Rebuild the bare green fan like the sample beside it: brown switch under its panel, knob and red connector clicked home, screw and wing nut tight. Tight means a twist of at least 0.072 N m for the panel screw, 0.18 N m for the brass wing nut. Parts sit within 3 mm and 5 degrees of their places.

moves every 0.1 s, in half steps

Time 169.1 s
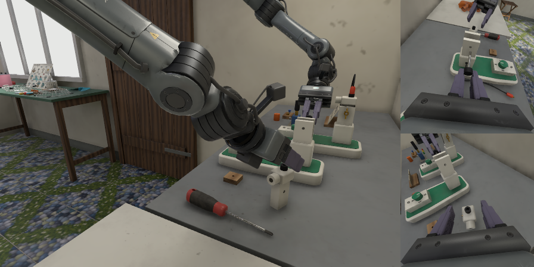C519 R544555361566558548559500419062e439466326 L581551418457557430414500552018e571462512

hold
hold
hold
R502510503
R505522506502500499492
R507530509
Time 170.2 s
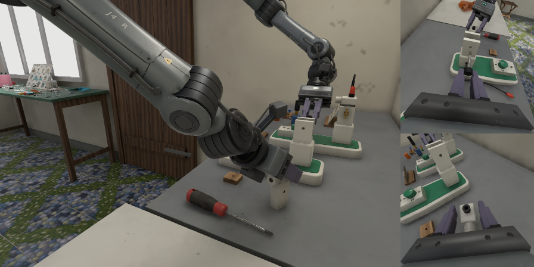C519 R546563363566557549559500420050e444471330 L581551418457557430414500552018e571462512

R500500500500500500478
R500500500
hold
hold
R500498500
R500482500500502500500
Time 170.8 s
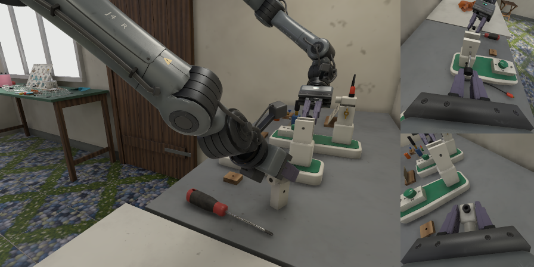C519 R546563363566557549559500420037e444471330 L581551418457557430414500552018e571462512

R501464502500504500500
R505452506500516500500
R511448514500530500500
R512452518500536500500
R511456517502538499500
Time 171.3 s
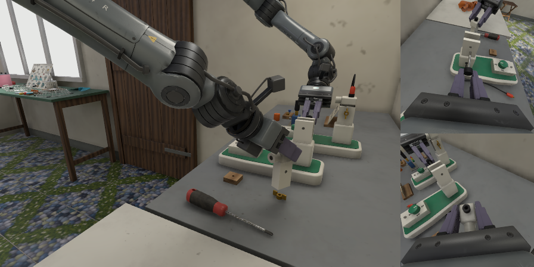C519 R548551365574558535543500410037e435468328 L581551418457557430414499552018e571462512

R512458516502538499500
R511460517500536500500
R511460517500536500500
R511458517499538498500
R511458517499538498500
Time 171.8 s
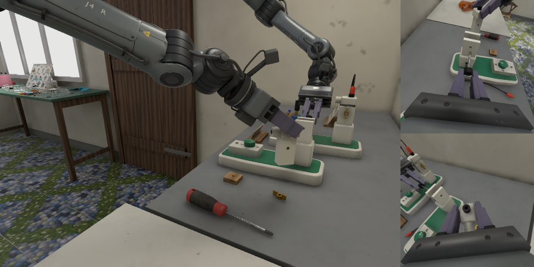C519 R551539370582557507509500400037e429473333 L581551418457557430414500552018e571462512

R510460515500538500500
R510460515500536500500
R508460517500536500500
R508460517499538498500
R508460517499538498500
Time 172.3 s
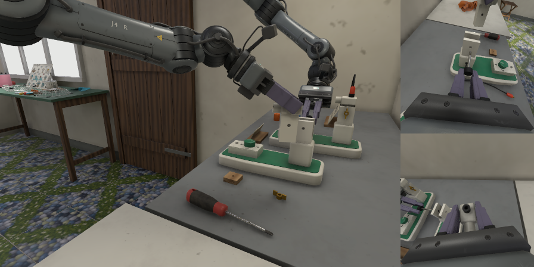C519 R553528374579557478473500404037e432483346 L581551418457557430414500552018e571462512

R506462518500536500500e559544568
R505464516500532500500e583526547
R506474513498524501500e597502507
R504484505497516500500e596482480
R503492498e559482478
